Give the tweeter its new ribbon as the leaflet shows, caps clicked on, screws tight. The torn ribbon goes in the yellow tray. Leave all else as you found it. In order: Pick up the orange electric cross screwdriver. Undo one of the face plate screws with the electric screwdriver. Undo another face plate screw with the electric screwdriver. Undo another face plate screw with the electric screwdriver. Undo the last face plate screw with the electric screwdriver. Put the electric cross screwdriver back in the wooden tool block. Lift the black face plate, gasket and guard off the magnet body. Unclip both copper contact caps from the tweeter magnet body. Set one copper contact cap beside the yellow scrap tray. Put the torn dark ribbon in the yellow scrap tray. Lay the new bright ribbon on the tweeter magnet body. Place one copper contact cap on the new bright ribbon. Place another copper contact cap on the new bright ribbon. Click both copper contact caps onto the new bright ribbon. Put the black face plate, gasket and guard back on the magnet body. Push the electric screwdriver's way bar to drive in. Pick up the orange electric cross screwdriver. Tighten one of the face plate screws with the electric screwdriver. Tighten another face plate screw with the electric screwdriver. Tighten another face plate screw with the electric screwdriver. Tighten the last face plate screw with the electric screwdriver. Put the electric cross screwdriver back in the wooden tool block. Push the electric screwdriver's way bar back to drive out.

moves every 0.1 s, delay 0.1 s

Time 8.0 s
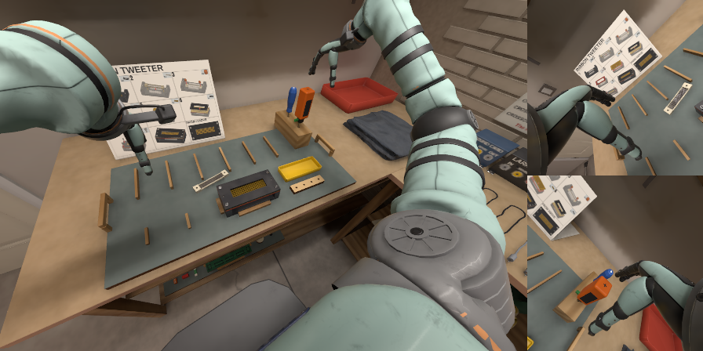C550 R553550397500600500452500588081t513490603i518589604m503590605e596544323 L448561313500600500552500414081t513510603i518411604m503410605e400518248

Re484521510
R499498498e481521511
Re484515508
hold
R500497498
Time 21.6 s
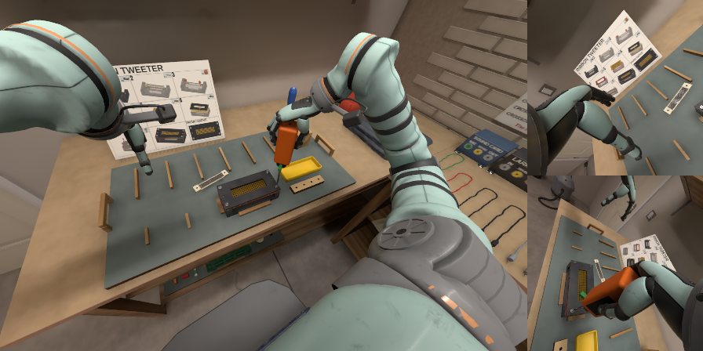C550 R522564331499600500403499524036t513514604i518563605m503563605e598569317 L449561313500600500552500414081t513510603i518411604m503410605e400518248

R499500498500500500500
R500501498
R500501498
R500501498
hold
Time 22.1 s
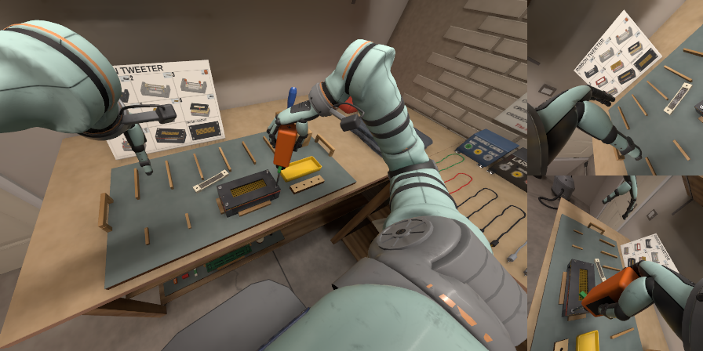C550 R522566331499600499403499524036t513514604i518563605m503563605e598570317 L449561313500600500552500414081t513510603i518411604m503410605e400518248

hold
hold
R500502499
R500505499
R500506498t501529491
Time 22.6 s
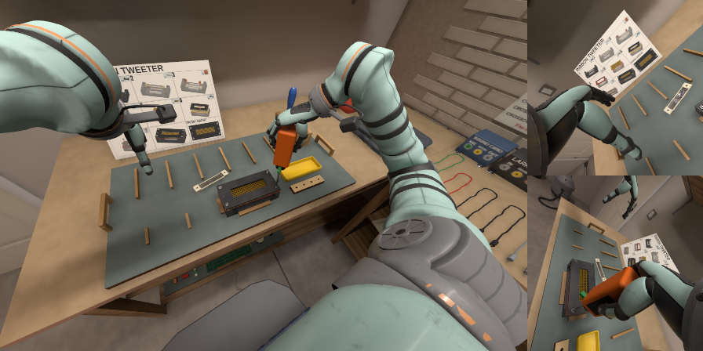C550 R522567332499600500403499524036t514515604i517563605m503563605e598571317 L449561313500600500552500414081t513510603i518411604m503410605e400518249

R500506499
hold
hold
hold
hold
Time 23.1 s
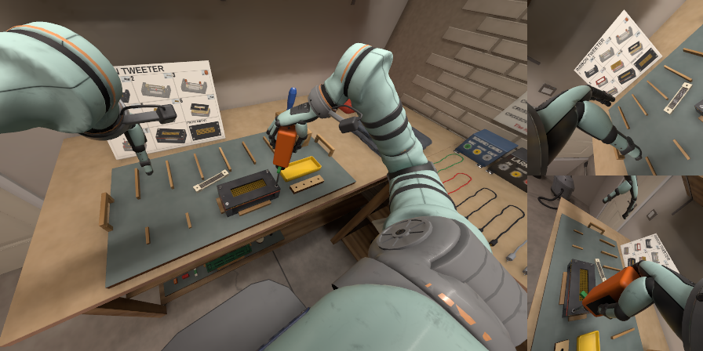C550 R522567332499600500403499524036t513514604i517563605m503563605e598571317 L448561313500600500552500414081t513510603i518411604m503410605e400519249

hold
hold
R500506500
R500506500
hold
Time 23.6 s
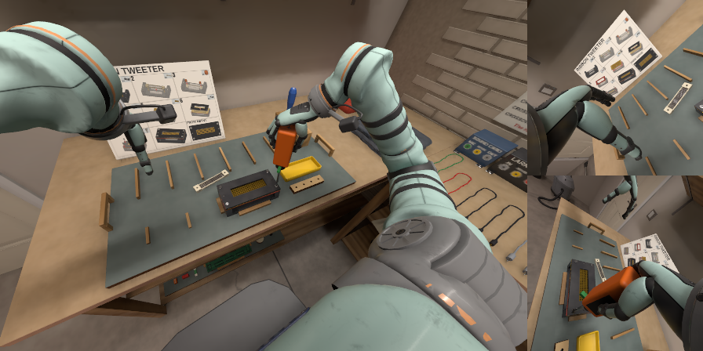C550 R522566332499600500403499524036t513514604i517563605m503563605e598571317 L448561313500600500552500414081t513510603i518411604m503410605e400518249

hold
R501506500
hold
R500506500
hold
